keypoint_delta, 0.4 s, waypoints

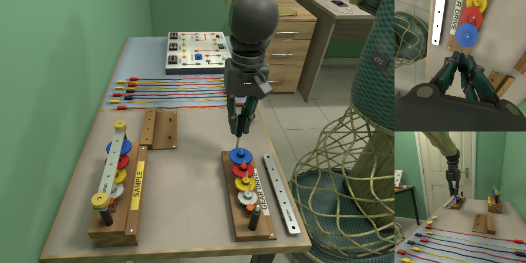R 100 379 480, 0 100 -1, -100 0 -5, 15. Camera 499, 0 65 76, 100 -1 0

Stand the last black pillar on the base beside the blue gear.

R501518499483500502512500503
